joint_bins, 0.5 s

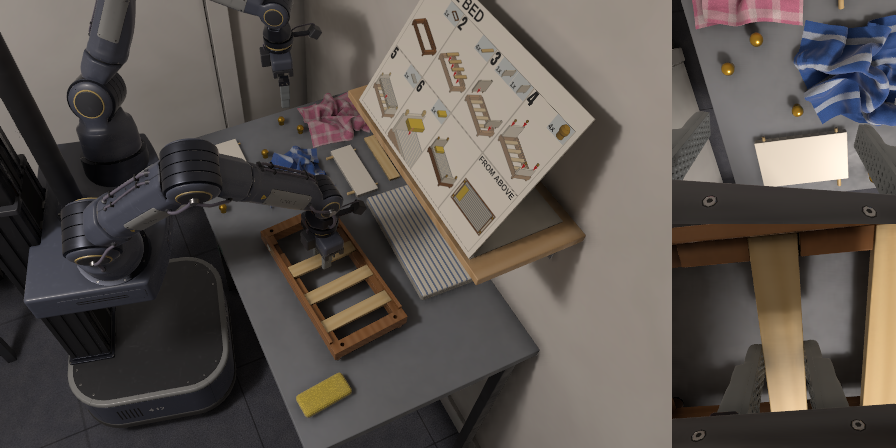R joints 1 42 0 91 -26 50 -2, 516 -221 819, -1 1 -100, 31 -95 -1, 29. L joints -11 27 -3 87 -20 70 16, 494 194 973, 0 0 -100, 0 -100 0, 110. Torso joints 461. Base. Camera 383 -997 2019, 12 58 -81, 98 -19 1

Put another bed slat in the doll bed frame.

128 127 128 129 128 128 128 54 128 128 128 129 128 128 128 255 128 128 128 128
